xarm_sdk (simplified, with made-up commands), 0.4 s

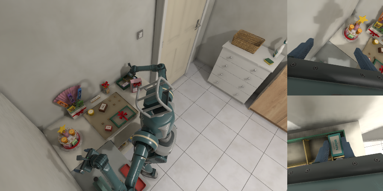R 512 -606 55, 40 -34 -85, -43 -89 16, 33. L 354 481 434, 74 4 -67, 5 -100 0, 110. Base. Camera -77 654 1494, 19 -57 -80, -94 -34 2
right.set_servo_cartesian([512.3, -606.0, 55.5, 169.3, -30.0, -20.2])
right.set_gripper_position(255)
left.set_servo_cartesian([354.4, 481.1, 434.3, 179.8, -47.7, 3.0])
left.set_gripper_position(850)
base.move(0.0, 0.0, 0.0)

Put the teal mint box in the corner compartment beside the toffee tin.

right.set_servo_cartesian([511.7, -605.9, 55.0, 168.8, -30.1, -20.0])
right.set_gripper_position(373)
left.set_servo_cartesian([354.2, 481.1, 434.6, 179.7, -47.7, 3.0])
base.move(-0.1, -0.2, 0.0)
